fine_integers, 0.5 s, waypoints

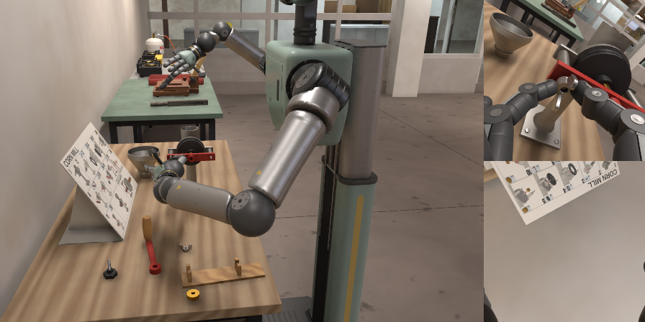R 460 -407 415, 68 52 -51, -24 82 52, 126, tips 0 -86 138, 23 83 141, 0 84 141, -23 84 141. L 449 -101 200, -3 -100 -2, -88 2 47, 10, tips 0 15 144, 23 -79 145, 0 -13 146, -23 -79 144. Base. Camera 406 1207 696, -13 -92 -36, -99 14 1
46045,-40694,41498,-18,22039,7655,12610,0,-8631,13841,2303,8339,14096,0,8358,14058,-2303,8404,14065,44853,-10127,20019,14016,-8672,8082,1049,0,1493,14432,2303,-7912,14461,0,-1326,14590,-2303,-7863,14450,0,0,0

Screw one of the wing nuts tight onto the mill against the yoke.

46029,-40690,41508,-21,22042,7646,12610,0,-8618,13850,2303,8370,14081,0,8421,14117,-2303,8370,14047,44841,-10963,20086,13646,-9611,8993,0,0,609,14163,2303,-7955,14447,0,6,14043,-2303,-7828,14465,-2,3,2
